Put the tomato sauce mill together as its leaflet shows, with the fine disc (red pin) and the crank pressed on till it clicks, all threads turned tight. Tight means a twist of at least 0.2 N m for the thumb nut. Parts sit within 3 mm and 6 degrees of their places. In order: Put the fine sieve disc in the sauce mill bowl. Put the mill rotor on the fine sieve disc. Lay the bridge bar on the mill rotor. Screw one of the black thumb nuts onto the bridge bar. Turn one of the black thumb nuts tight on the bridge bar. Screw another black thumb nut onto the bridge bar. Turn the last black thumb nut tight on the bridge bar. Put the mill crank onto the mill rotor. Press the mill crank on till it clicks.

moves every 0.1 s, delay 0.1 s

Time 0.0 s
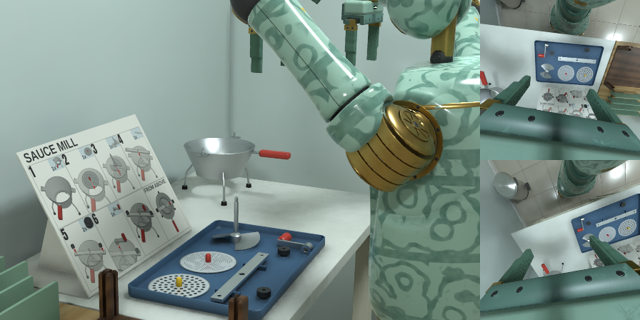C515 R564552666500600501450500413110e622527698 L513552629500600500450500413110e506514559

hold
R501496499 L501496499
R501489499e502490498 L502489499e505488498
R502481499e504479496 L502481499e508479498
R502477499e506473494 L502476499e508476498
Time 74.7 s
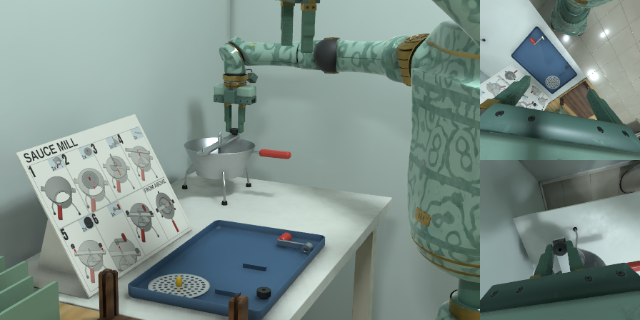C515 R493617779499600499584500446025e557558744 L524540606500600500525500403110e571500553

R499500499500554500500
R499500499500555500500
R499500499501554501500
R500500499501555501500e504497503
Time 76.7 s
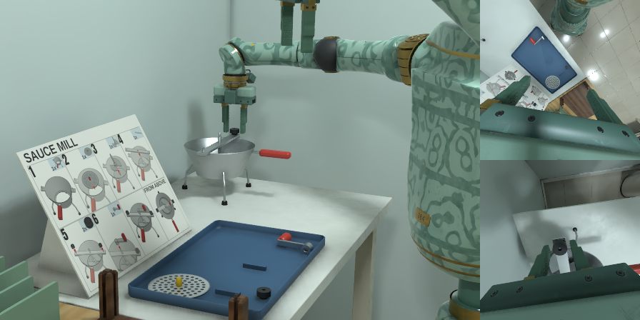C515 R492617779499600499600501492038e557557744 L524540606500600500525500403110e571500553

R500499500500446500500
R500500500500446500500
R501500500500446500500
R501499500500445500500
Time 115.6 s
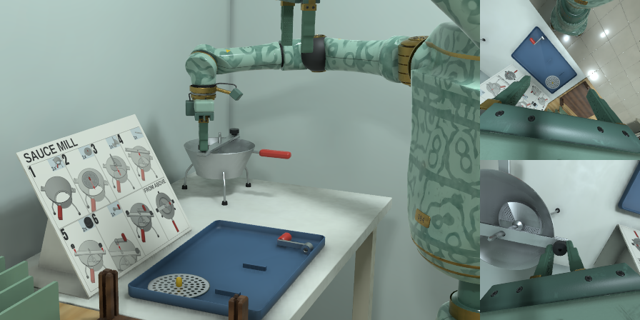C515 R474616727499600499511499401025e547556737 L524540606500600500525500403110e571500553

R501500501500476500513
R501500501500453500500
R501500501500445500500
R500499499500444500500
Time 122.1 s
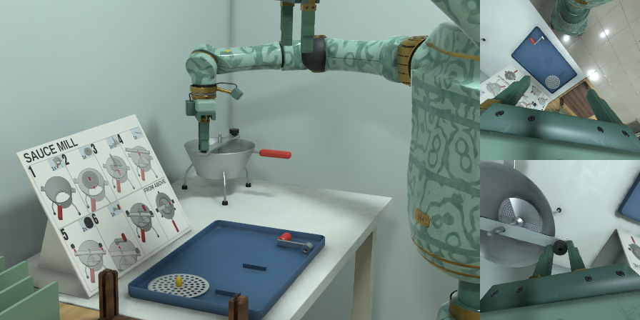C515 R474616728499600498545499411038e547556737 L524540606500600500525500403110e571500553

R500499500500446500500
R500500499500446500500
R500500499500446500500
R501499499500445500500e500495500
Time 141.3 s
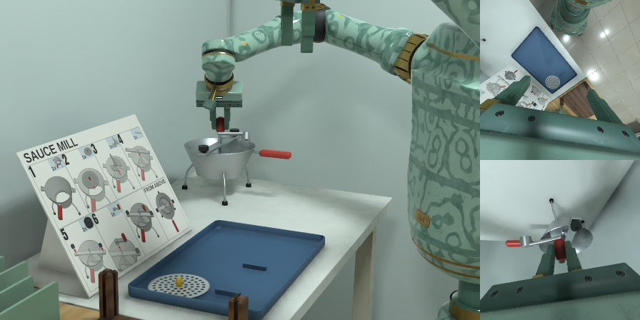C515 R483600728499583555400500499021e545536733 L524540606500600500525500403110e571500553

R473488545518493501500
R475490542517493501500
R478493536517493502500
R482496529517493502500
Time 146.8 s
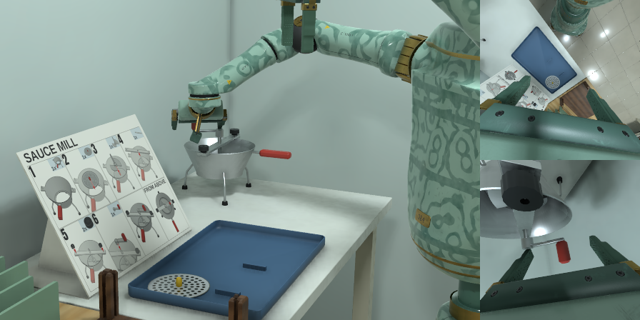C515 R468607752486553583401500483110e537544726 L524539605500600500525500403110e571500553

R501509501
R501511502
R500513502
R499501501500500500500
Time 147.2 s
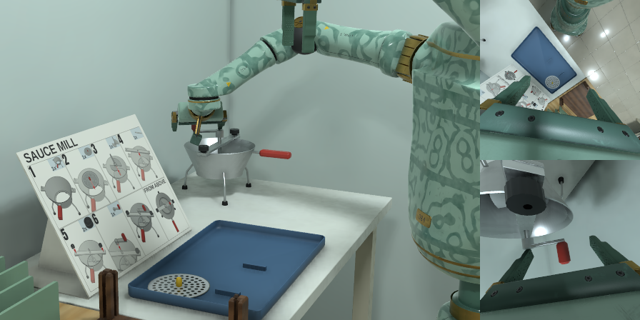C515 R468608751486552584401502483110e536545725 L524539605500600500525500403110e571500553

R500501502498500502500
hold
hold
hold
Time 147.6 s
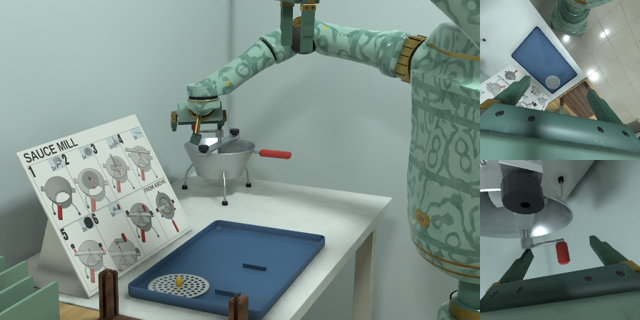C515 R469607752486553584401501483110e537544726 L524539606500600500525500403110e571500554

hold
R499501501
R501496501498501502500
R501489500
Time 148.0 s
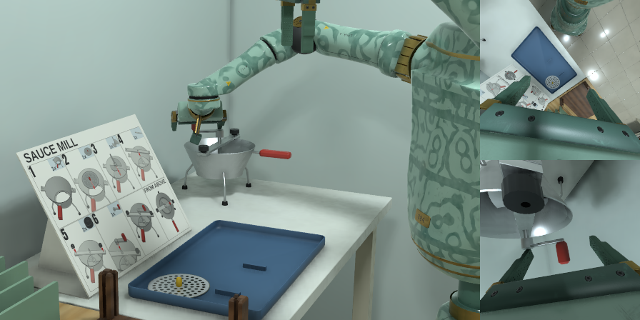C515 R468606752486554583401499484110e538544726 L524540606500600500525500403110e571500553

R501477497
R502469494
R503463488
R503463482
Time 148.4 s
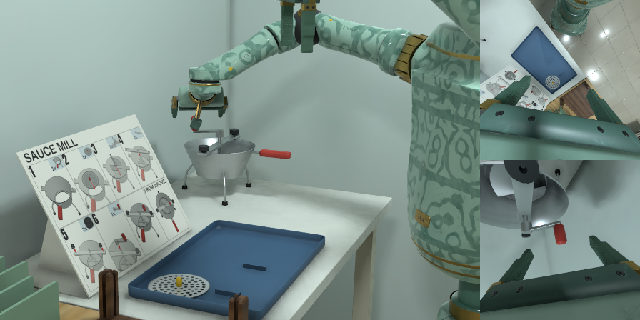C515 R469595750485554583401499484110e540537728 L524539606500600500525500403110e571500553

R504467478
R505475477
R503482480
R502488484
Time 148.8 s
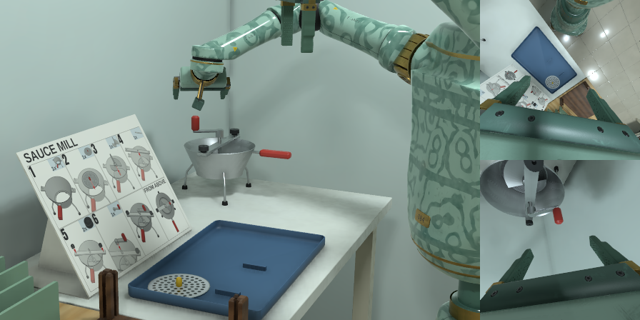C515 R471583740485554583401499483110e541529725 L524540606500600500525500403110e571500553

R502495491
hold
hold
hold
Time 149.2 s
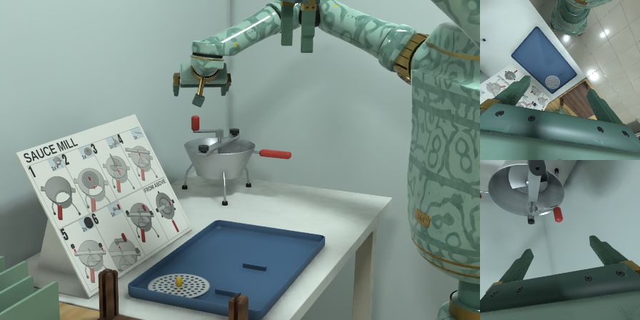C515 R471582738486554583401499484110e540528724 L524540606500600500525500403110e571500553

hold
hold
hold
hold
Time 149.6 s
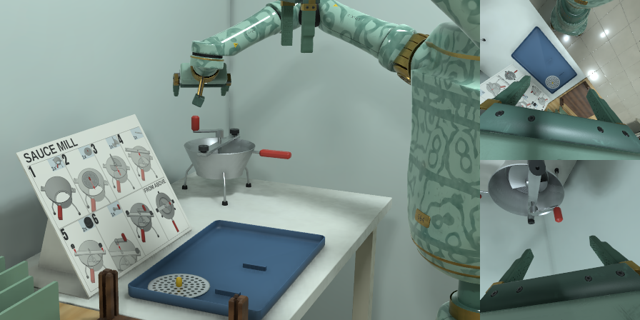C515 R471582738486554583401499484110e540528724 L524540606500600500525500403110e571500553

hold
hold
hold
hold
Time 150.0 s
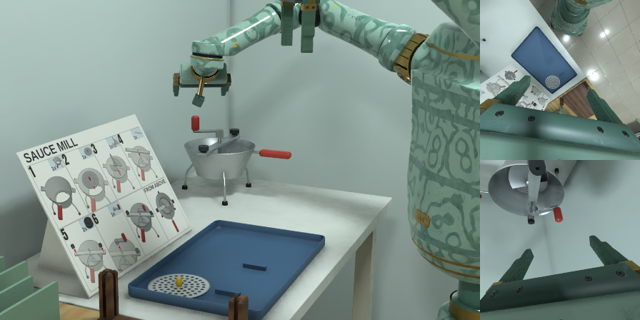C515 R471582738486554583401499484110e540528724 L524540606500600500525500403110e571500553

done
